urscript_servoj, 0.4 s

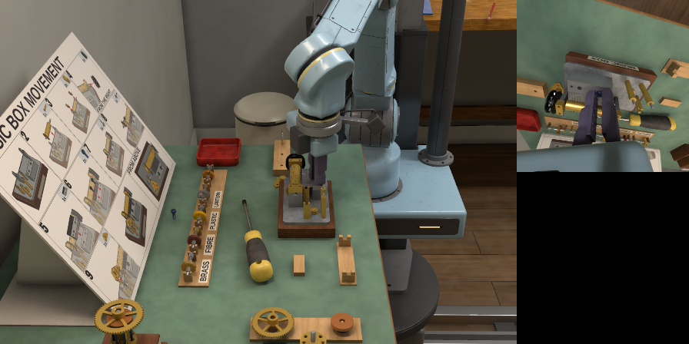R joints 7 19 -13 86 -24 93 16, 521 -137 67, -4 0 -100, 90 43 -3, 7. Torso joints 267. Base. Camera 1441 -172 641, -85 -6 -52, -5 100 -4
servoj([0.1161, 0.3294, -0.2335, 1.4942, -0.4202, 1.6309, 0.2851])
rq_move(229)
set_torso([0.267])
set_base([0.000, 0.000, 0.0000])

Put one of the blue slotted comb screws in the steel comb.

servoj([0.0171, 0.3388, -0.3960, 1.5048, -0.3303, 1.6272, 1.0704])
rq_move(255)
set_base([0.000, 0.000, 0.0002])
